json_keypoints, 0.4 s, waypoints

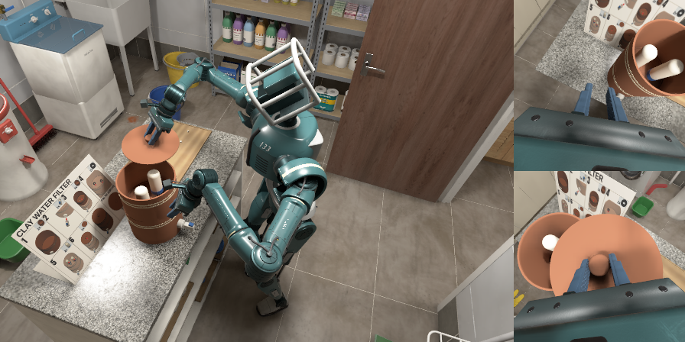R 497 -210 1180, 57 10 -81, 25 -97 6, 35. L 465 136 1152, 54 -20 -82, -35 -94 0, 26. Base. Camera 460 878 2116, -24 -64 -73, -95 30 5
{"right": {"points": [428.0, -222.0, 1277.2, 489.7, -183.4, 1177.9, 503.7, -236.5, 1181.2]}, "left": {"points": [400.5, 160.2, 1250.2, 456.9, 114.8, 1151.7, 473.0, 158.1, 1151.8]}, "base": [0.0, 0.0, 0.000]}

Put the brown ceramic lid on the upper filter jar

{"right": {"points": [434.8, -127.1, 1266.7, 488.3, -78.5, 1168.5, 506.7, -118.8, 1168.5]}, "left": {"points": [400.1, 160.6, 1250.1, 456.5, 115.0, 1151.7, 472.6, 158.4, 1151.8]}}
